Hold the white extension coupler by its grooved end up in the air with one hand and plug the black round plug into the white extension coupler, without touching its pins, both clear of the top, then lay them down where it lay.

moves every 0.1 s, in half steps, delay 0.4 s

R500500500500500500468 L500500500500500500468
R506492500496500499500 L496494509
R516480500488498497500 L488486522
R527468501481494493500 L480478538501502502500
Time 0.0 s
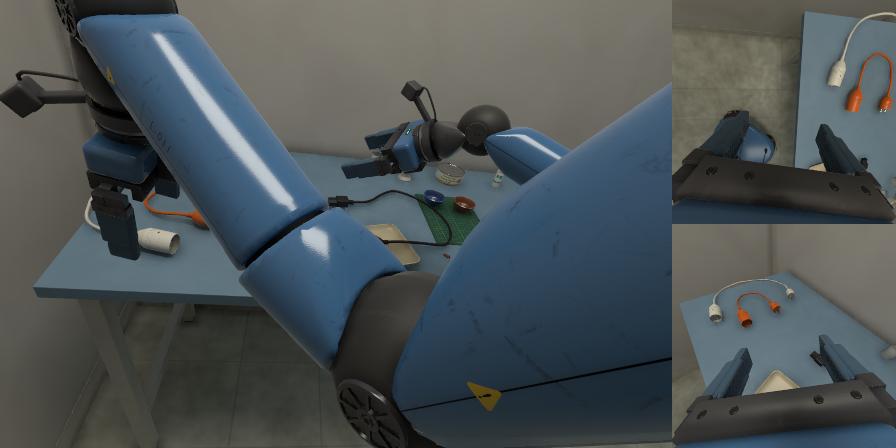C536 R520574409429553547543479588094e625549332 L453570337487598515508486599094e517542281

R533458498475488492500 L470470554503502505500
R538450495472480495500 L465464563503502505500
R540446496476474498500 L462460569503502503500
R538446495481468501500 L461458571505502503500
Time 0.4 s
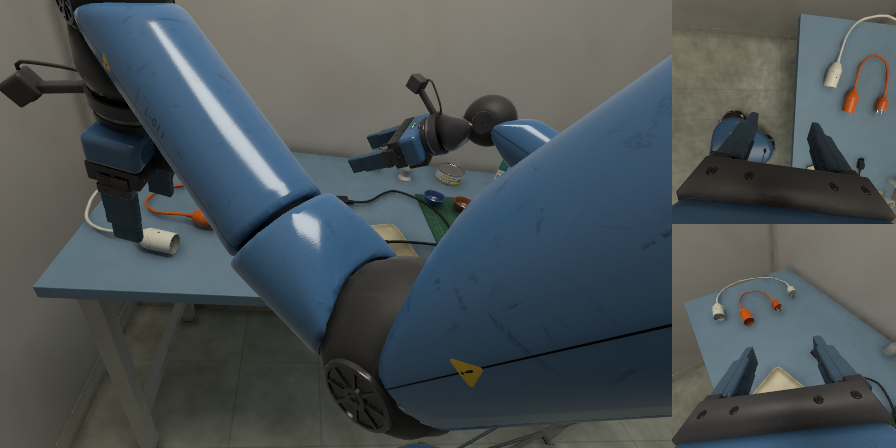C536 R523571408430557543541484590071e624549332 L451568340487598515508486599063e516541283

R536448495487466503500 L461458571505502505500
R534450494493464504500 L461458571503502505500
R533454494497462505500 L461458571503502505500
R530458495499464506500 L462460567505502505500
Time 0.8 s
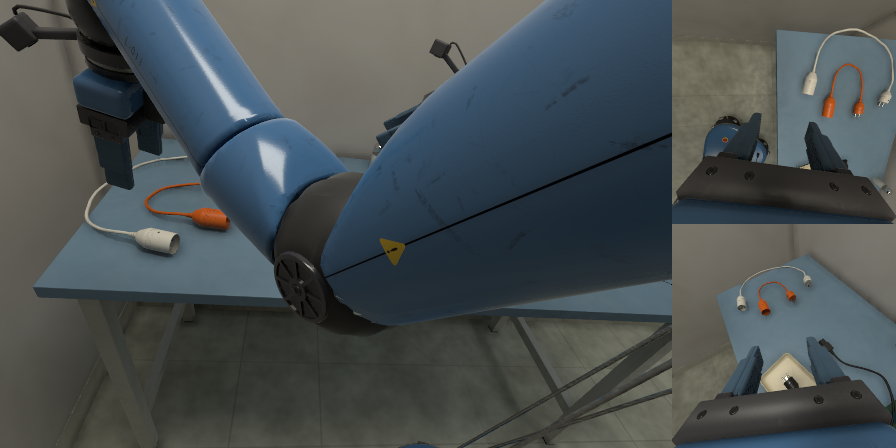C536 R531560408426565519526500597062e619549334 L443560355484597517510484598062e508534293

R528460497500466506500 L465462563505502503500
R526464496504468507500 L469466556505502503500
R521470497505472505500 L474470547503502503500
R517478498505478503500 L480478536501502502500
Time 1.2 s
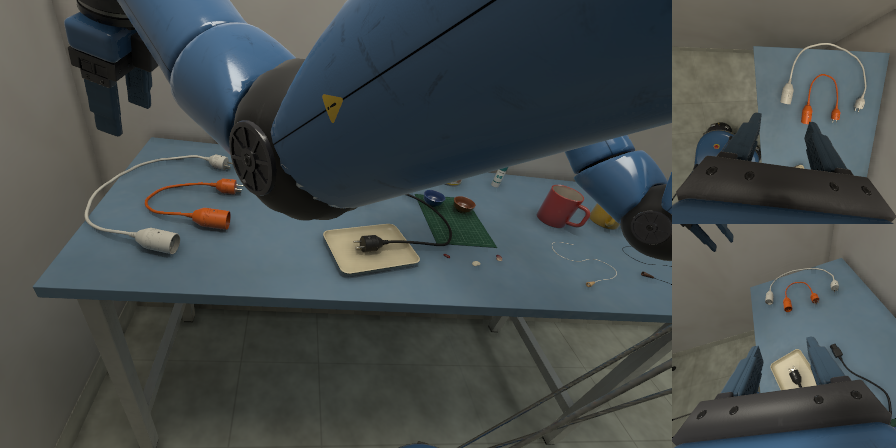C536 R539549406422562496498505600062e614549343 L434551371481596520513482598062e499522304

R513484497503484503500 L485482527
R507490498501490502500 L492490516501500502500
R502496499 L497496505
L500498500502500500500
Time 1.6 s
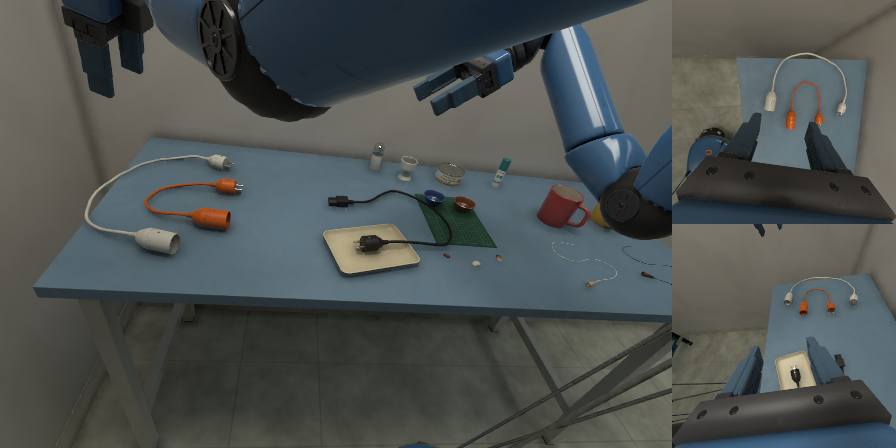C536 R544542406422559480476502597062e611549351 L428544383480595522514480597062e493510312

hold
hold
R500502500 L500502498
R500510500e500510500 L500510500e500510500
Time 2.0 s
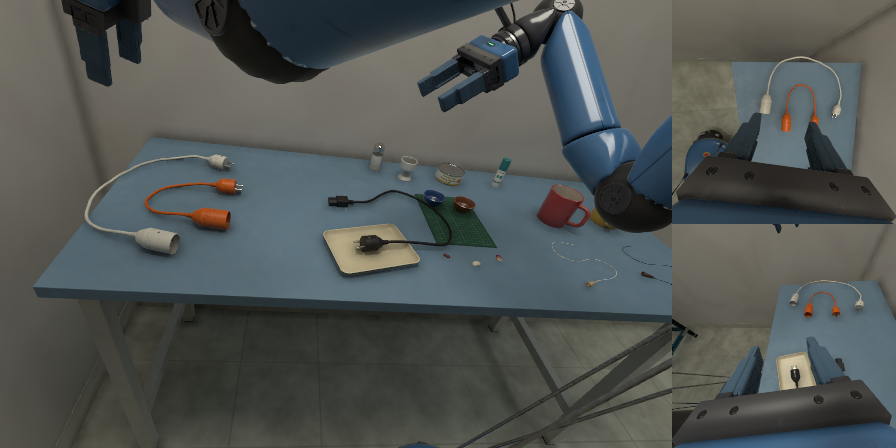C536 R546541406423558476470500595062e611548355 L426543386479595523515480597062e492505315

R500520500e500522502 L500520500e500520500
R500528500e500532502 L500528500e500530500
R500536500e500538500 L500536500e500538500
R500544500e500542498 L500544500e500542500
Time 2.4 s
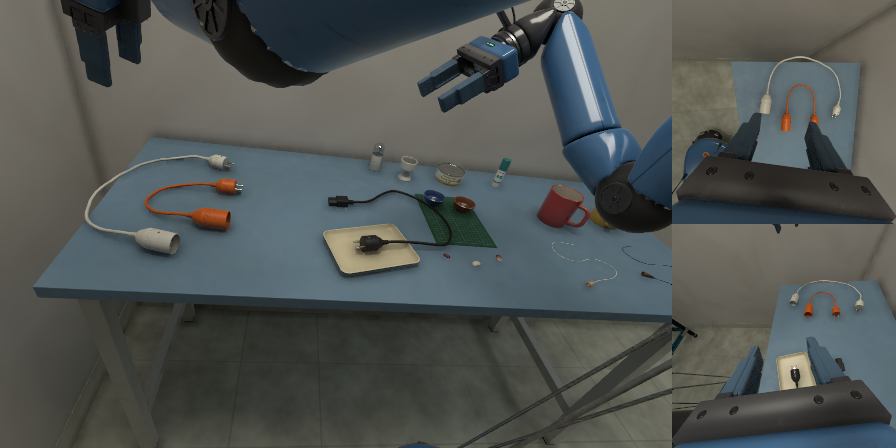C536 R545541406422558476470500595062e611548354 L426543386479595523515479597062e492505315

R500552500e501542494 L500552500e500544498
R500546500e501540496 L500546500e500542498
R500540498e500540498 L500540498e500540500
R500538498e500540500 L500538500e500540500
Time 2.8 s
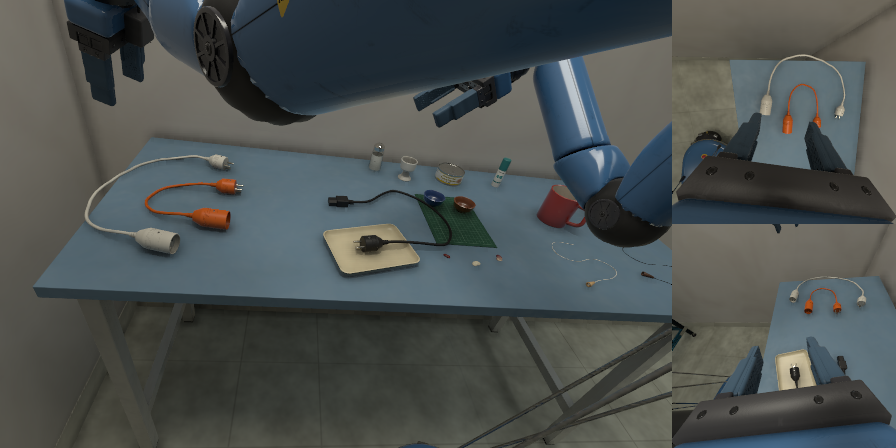C536 R545549406423558476470500595062e611555354 L426551386479595523515479597062e492512315

R500540500e500540500 L500540500e500542500
R500540500e500540500 L500540500e500542500
R500538500e500540500 L500538500e500540500
R500540500e500540500 L500538500e500540500
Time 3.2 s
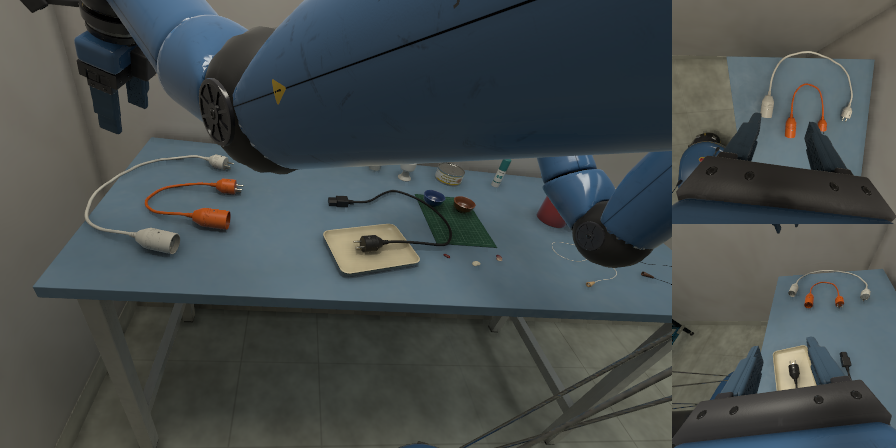C536 R545559405422558476470500595062e611564354 L426561386479595523515479597062e492521315

R502538500e500540500 L500538498e500540500
R502540499e500540500 L502540499e500542500
R500540498e500540498 L500540500e500542500
R500538500e500540500 L500538500e500540500
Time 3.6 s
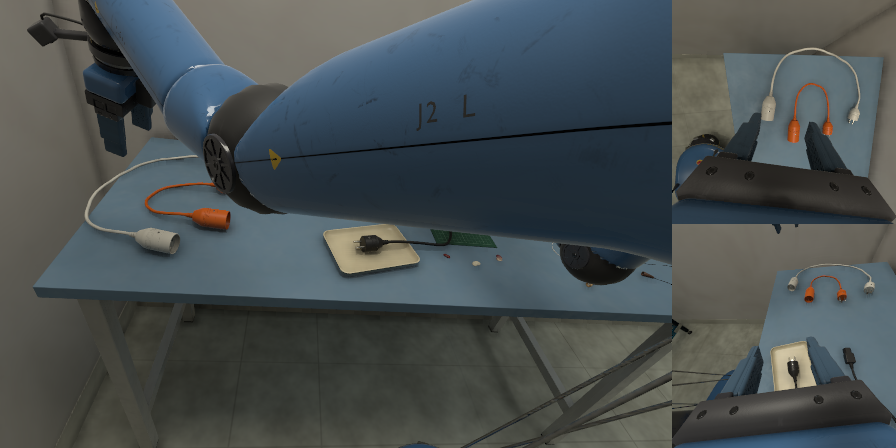C536 R545568406422558476470500595062e611573354 L426570386479595523515479597062e492530315

R500538500e500540502 L500536500e500540500
R500538500e500540502 L500538500e500540500
R500540500e500540500 L500540500e500540500
R500538500e500540500 L500538500e500540500
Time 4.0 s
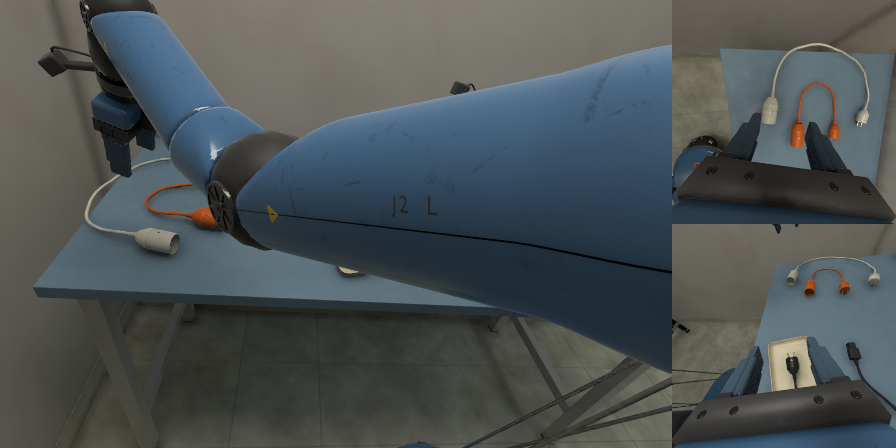C536 R545577405422558476470500595062e611582354 L426579386479595523515479597062e492539315

R500540498e500540500 L500540500e500542500
R500542500e500542498 L500542500e500542500
R500542500e500540500 L500540498e500542500
R500536500e500540502 L502536499e500540500
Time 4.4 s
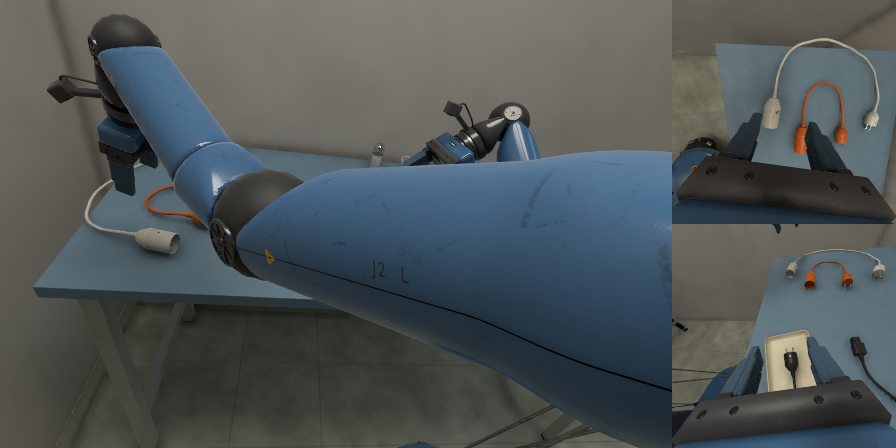C536 R545586406422558476470500595062e611591354 L426588386479595523515479597062e492548315

R500526498e499538506 L500528500e500536502
R500516498e499528506 L500518500e500526502
R500508500e500512502
hold
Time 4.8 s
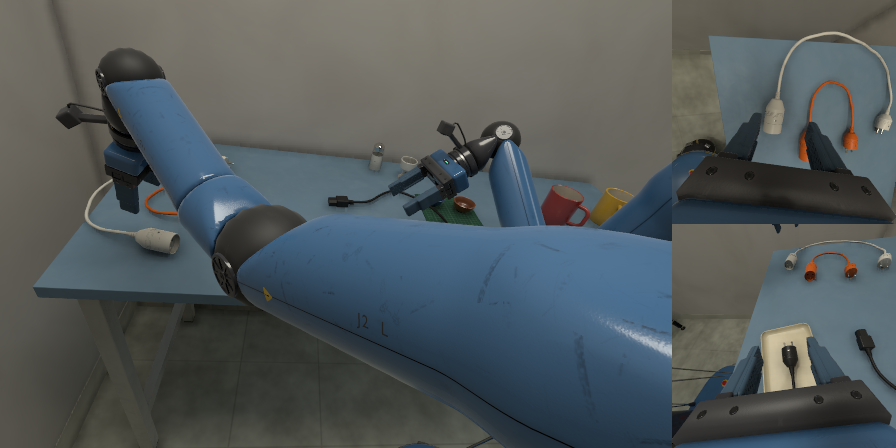C536 R545595406423558476470500595062e611600354 L426597386479595523515479597062e492557315

hold
hold
hold
R496522499 L500522502
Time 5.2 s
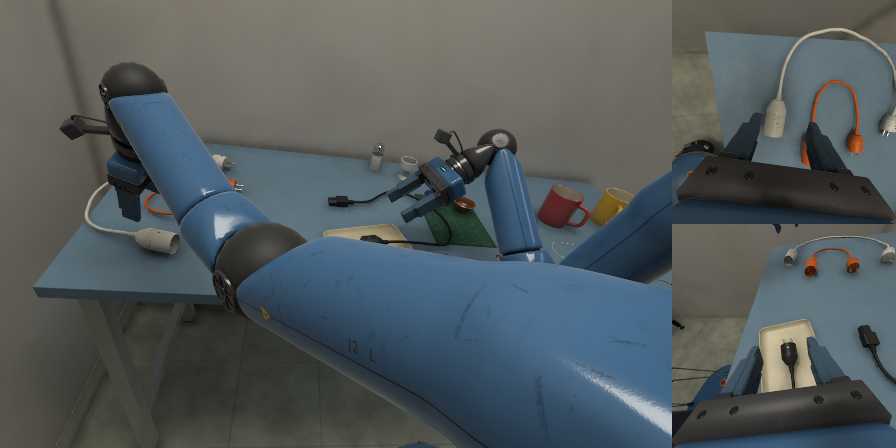C536 R545598406423558476470500595062e611606355 L426600386479595523515479597062e492563315

R490546498500502498500 L501544502
R484564496 L501562502
R481572495500502500500 L499568504
R479572493 L497568505
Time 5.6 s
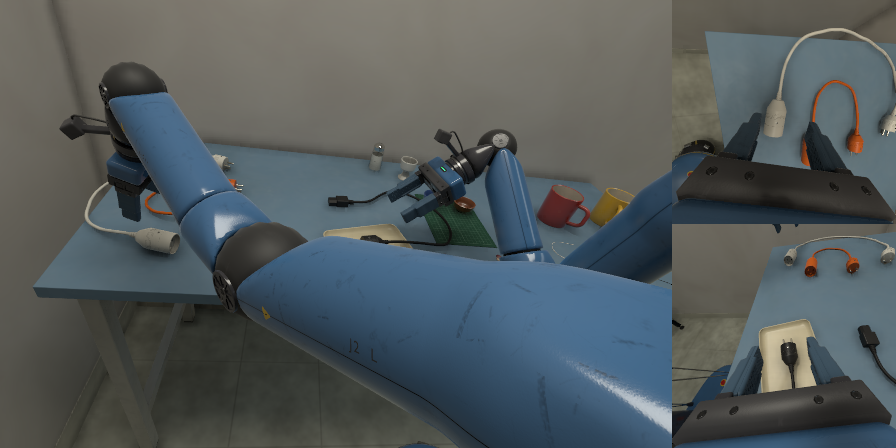C536 R545599406422558476470500595062e611606355 L426601386479595524515479597062e492563315

R481564493 L496562507
R484550496 L497548505
R488534497 L497532503
R495516497 L498514501
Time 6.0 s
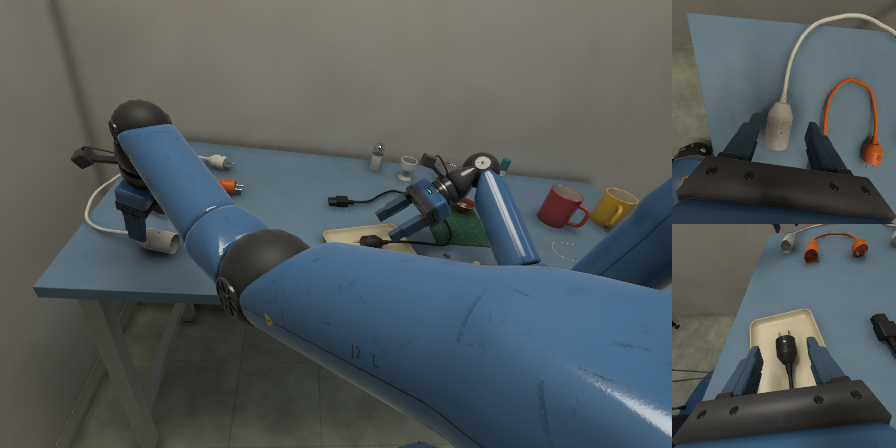C536 R541614405423559477471500596062e612607349 L426615386479595523515480597062e492564314

R499504498
hold
hold
R500500500500500500460 L500500500500498500460
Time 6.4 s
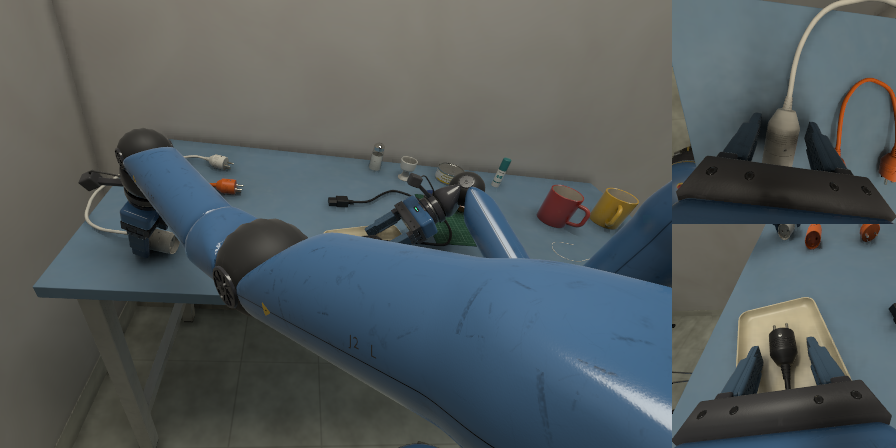C536 R538624404423559477471500596062e613607345 L425625388479595523515480597062e492562315

R500500500500500500460 L500500500500500500460
R500500500500500500460 L500500500500500500460
hold
L502498499500500500460
R500498500500500500460 L502498500500500500460
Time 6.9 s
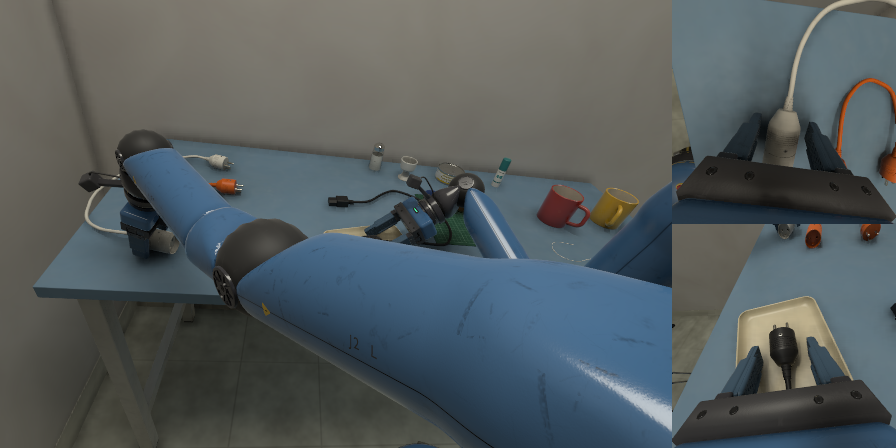C536 R538624403423559477471500596062e613607345 L425625388479595523514479597062e492562315

R500498500500500500463 L500500500500500500490
L500500500500500500490
R500496500 L500498500500500500490
R496480499 L500492500
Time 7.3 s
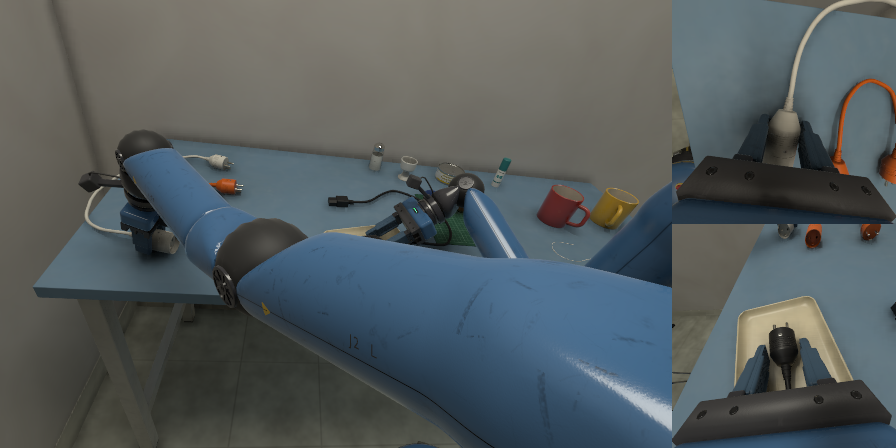C536 R538624404423559477471500596037e613607345 L425625387479595523514479597042e492562315

R492458500 L500486500
R485436502 L500480498
R475422502500498500500 L502476499500498500500
R458420504500496500500 L502470500500496500500
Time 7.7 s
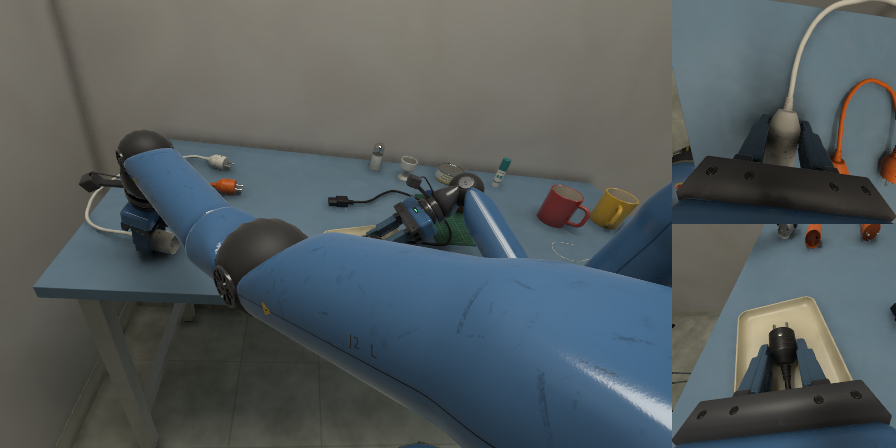C536 R538623404423559477471500596036e613607345 L425625388479595523514479597041e492562316

R441426506500496500500 L502466500500494500500
R426442506500494500500 L504464501500490500500
R414458507500494502500 L506466500500488500500
R409468508500496502500 L506468500500486500500
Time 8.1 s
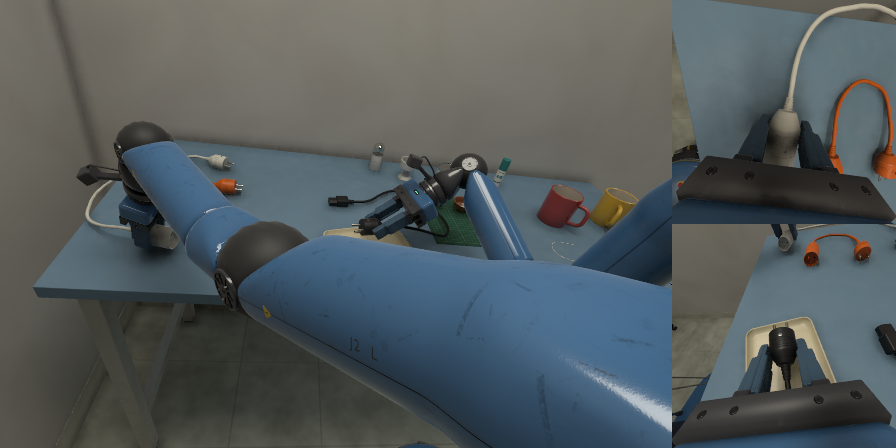C536 R534610404423559477471500596036e610606351 L425621387479595523514479597041e492563315

R407474507500496500500 L507472498500484500500
R404480504 L507476498500486500500
R403486498 L506482500500486500500
R406496488501504502500 L506484500500488500500
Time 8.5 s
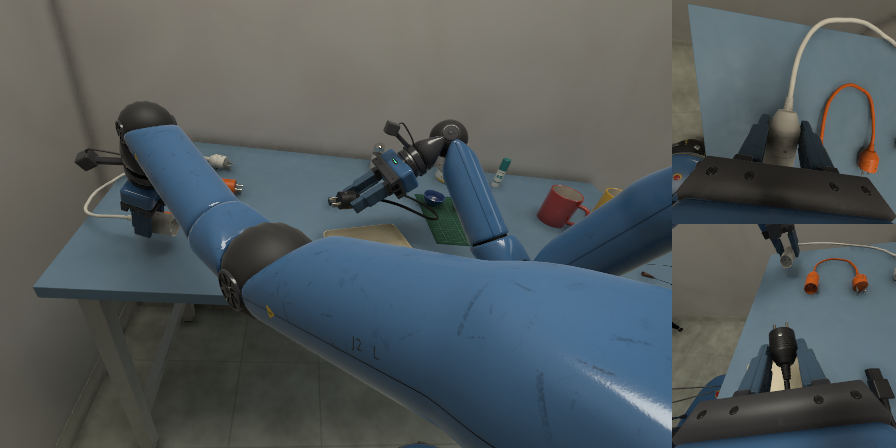C536 R518597405424559473467500594036e600603363 L426613388477595522507479598041e493563316

R408508481502508500500 L506484500500488500500
R410520471502512500500 L506484500500488500500
R416528464502514500500 L506486500500490500500
R421530463502516500500 L504488499500492500500
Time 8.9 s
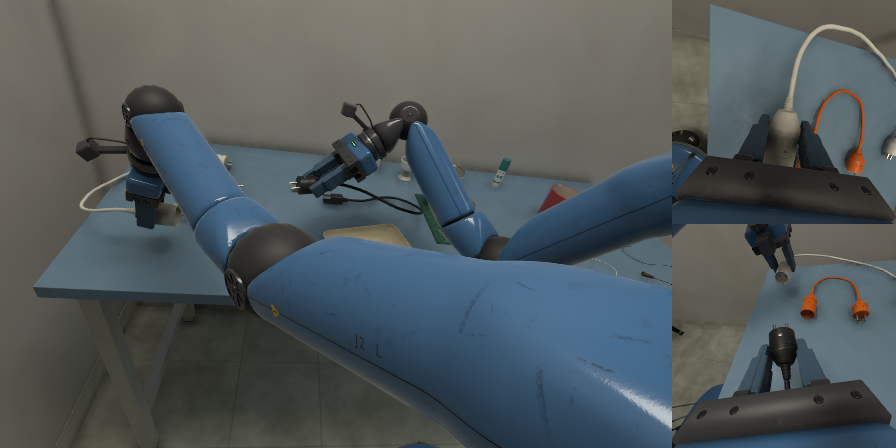C536 R497593406425559471465501594036e587597371 L427608387475595519496479598041e494564316

R424526466500514500500 L504488499500492500500
R432520474500510502500 L504490499500494500500
R441512481501506502500 L502492500500494500500
R456506487502504500500 L502494500
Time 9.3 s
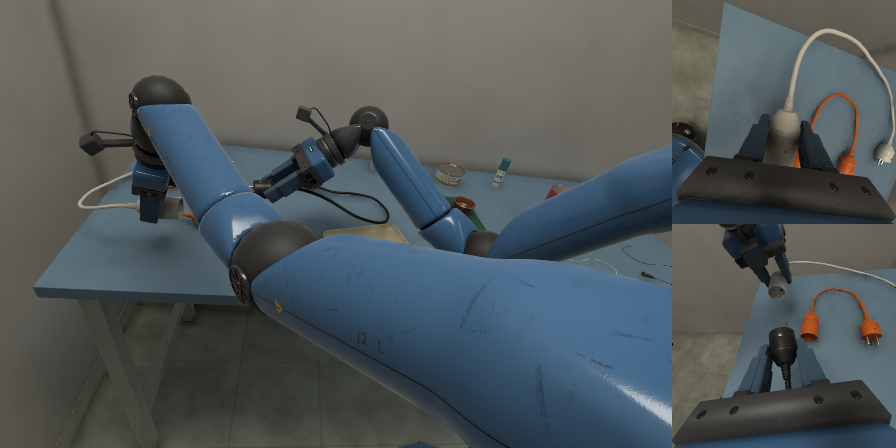C536 R476597400423560477472500596036e579595368 L429605388474595517487479597041e495563317

R468502494 L502494499500496500500
R484500498 L502496499
hold
L502498500
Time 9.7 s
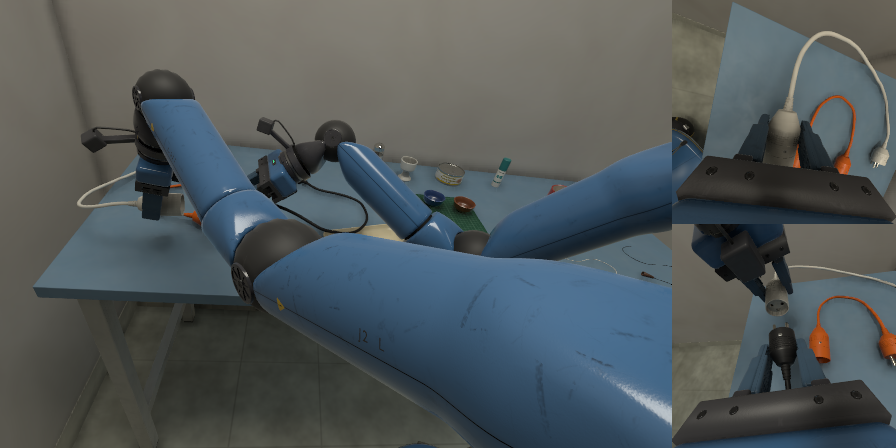C536 R461601394421559483479500598036e572592365 L429603388473595516482479596041e495563318

hold
hold
hold
R495500497
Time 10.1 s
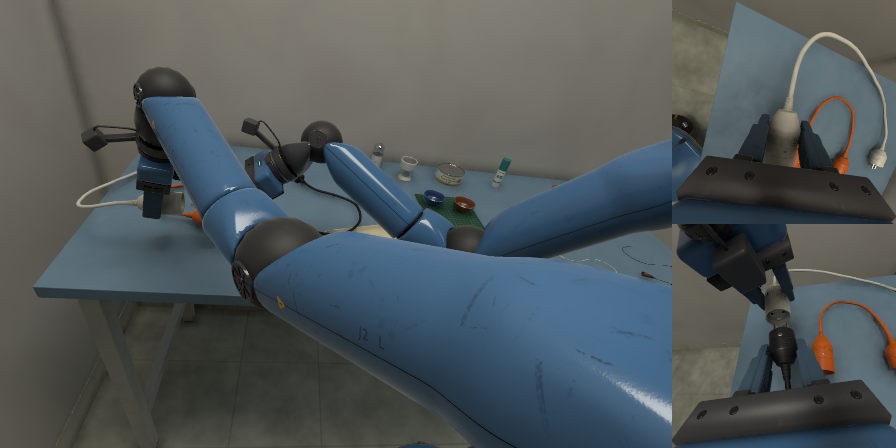C536 R456601393421559484480500598036e569591365 L430603387473595515481479596041e495563318

R487502495502500500500
R483502494
R485502494502500500500
R485500494
R485498494
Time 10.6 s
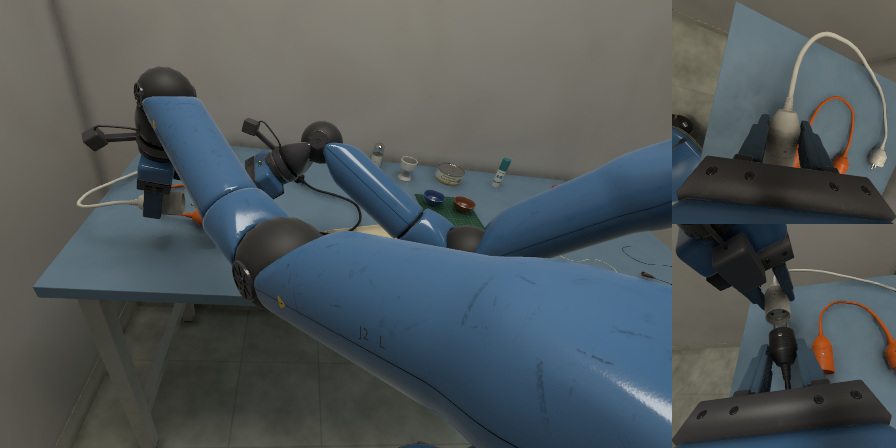C536 R456602393421559484480500598036e569591365 L430603388473595515481479596041e495563318

R486498497 L502498500
R488498497 L504498499500500498500
R488500497 L506498500
R488500497 L508498502
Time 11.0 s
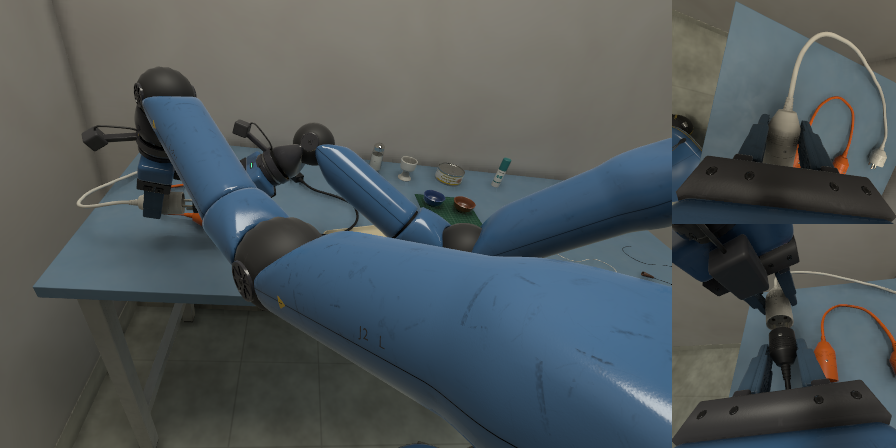C536 R452602392421559485480498598036e567589365 L430603388473595515481479596041e495563318

R486500497 L510498502
R483500496501500502500 L512500501
R483500496 L514500502499502496500
R481498495 L517498504500502494500
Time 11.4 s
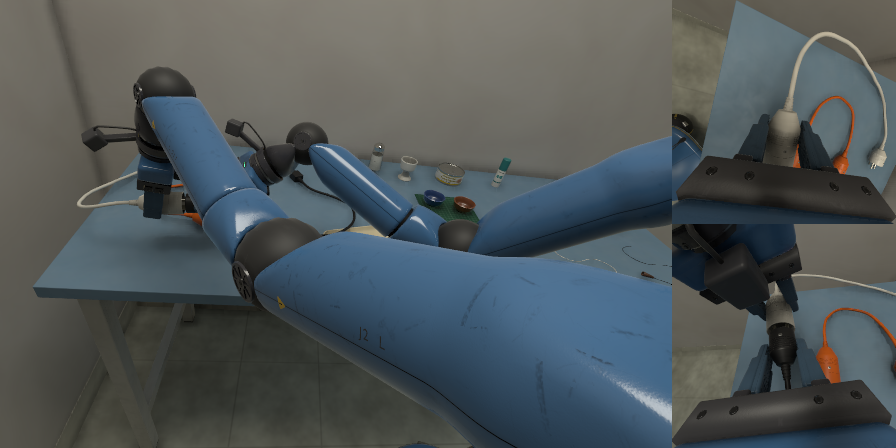C536 R449602391421559485480498598036e565588365 L430603387473595515480479596041e496563318

R477498494 L519498505
R475500494 L523500506
R473500493501502504500 L527500507500504492500
R473498493 L529500507501504490500
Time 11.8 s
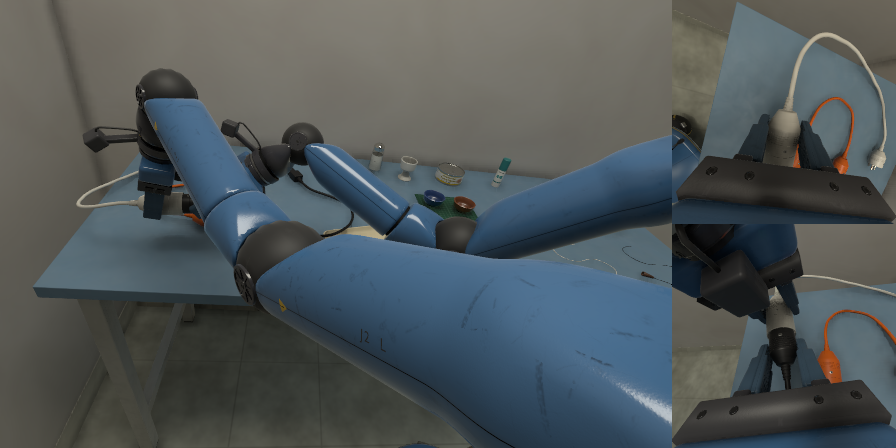C536 R448602391421559484480498598036e564587365 L430603387472595515480479596041e496564318

R475498494 L530500505
R479498495 L529500507
R484496496 L525500506500504492500
R490496498501502502500 L517498504500504494500
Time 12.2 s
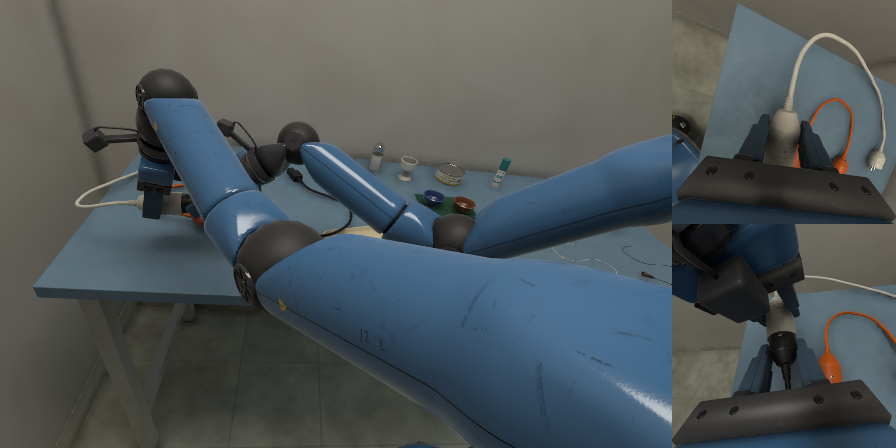C536 R446602390421559485480498598036e562586365 L430603387472595515479479595041e496564318

R495496497 L512498503499504496500
R500498498 L504498501
R504498499502500500500 L500498500499502498500
R506498500 L494498499
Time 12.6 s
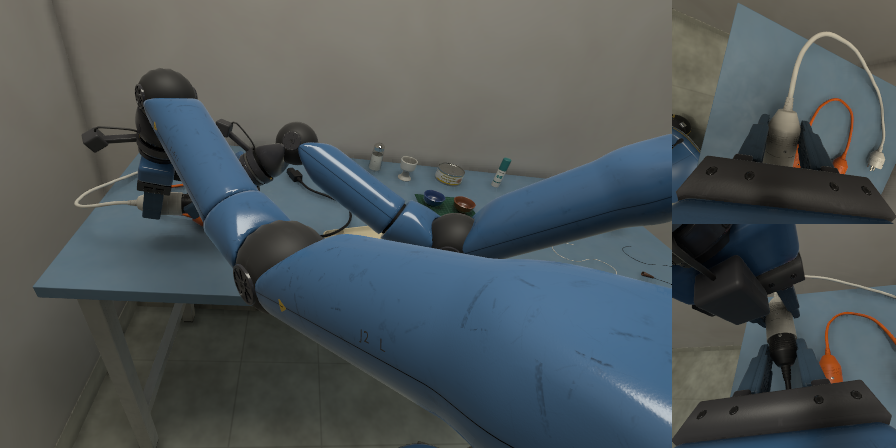C536 R445603390421559485480498598036e562586365 L430603387472595515479478595041e496564318

R506498500500498500500
hold
hold
R504500499 L497498497
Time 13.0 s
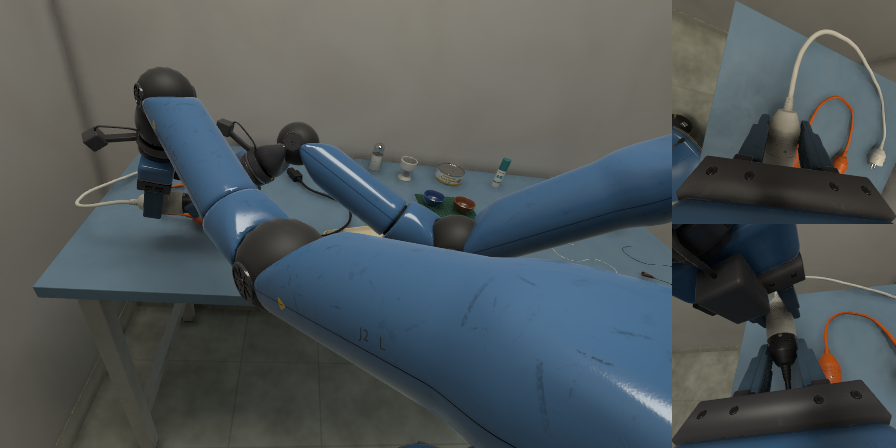C536 R446602391421559486481498598036e562586365 L430602388473595516481479596041e495563318

R502500499502498500526 L499498498
hold
hold
L500498500
hold
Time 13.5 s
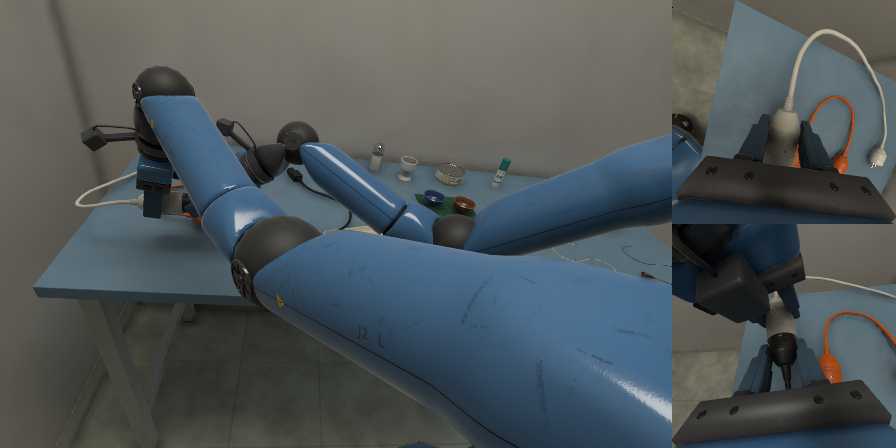C536 R446602390421559486481498598036e562586365 L430602388474595515481479596041e495563318

hold
R502498500 L500500498
R512490501 L499508498500506500500
R526480504 L494520499500516500500
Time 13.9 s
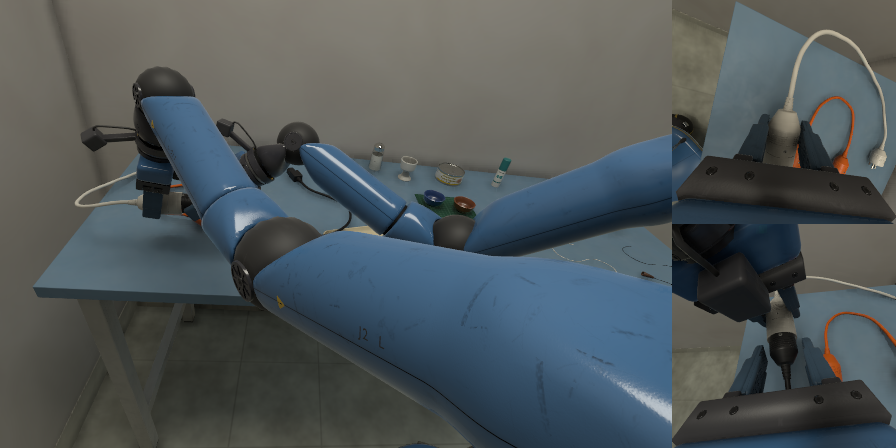C536 R446602390421559486481498598057e562586365 L430603387473595515481479596041e495563318

R537468507 L492532498500522500500
R544458507 L490538498500526500500
R544456507 L488540497500530500500
R542456507 L490542498500530498500
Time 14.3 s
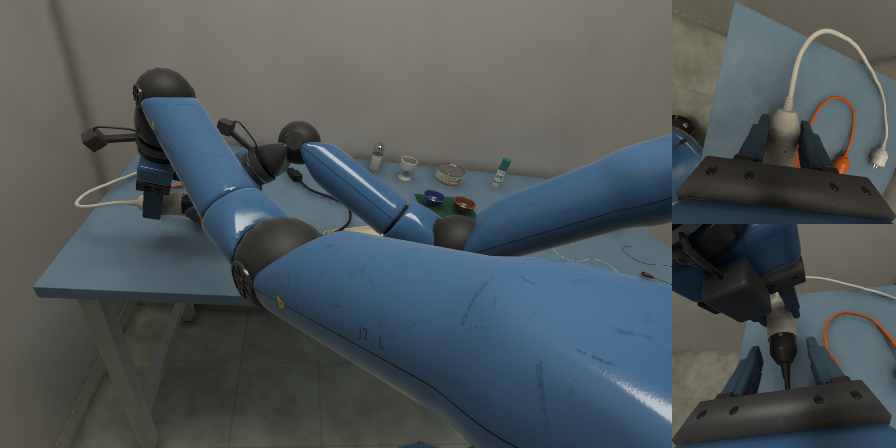C536 R447601391421559486480497598062e563586365 L429604387473595515483479596041e495563318

R536460505 L492548498500522498500
R530466505 L494552499500516500500
R522474503 L498544500
R514482502 L500530500
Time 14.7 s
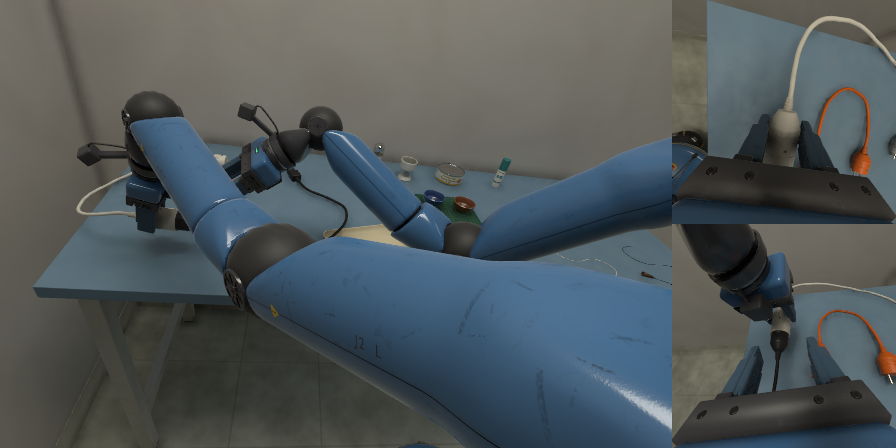C536 R456593392421559486481497598062e567589365 L427612387477595520502480598041e494564316

R508490502 L500514500500502500500
hold
hold
hold
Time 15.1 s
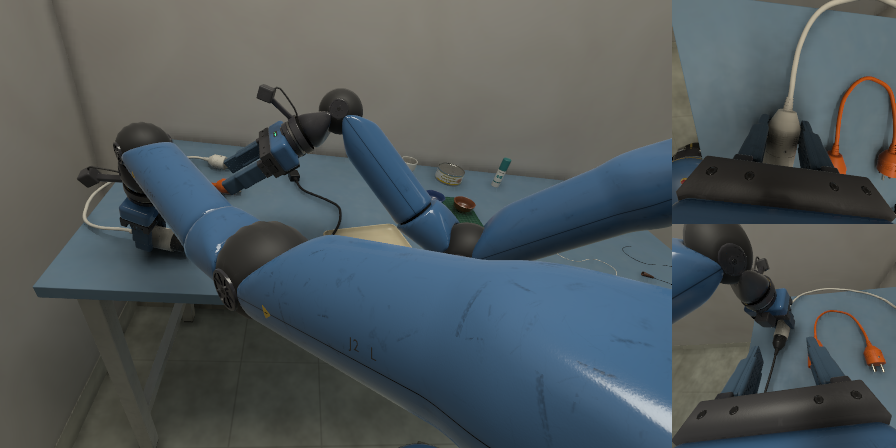C536 R463586393421559486481497598062e569590366 L426623387480595522514480597041e492563315

L502500499500500500521
hold
hold
L500500500
hold
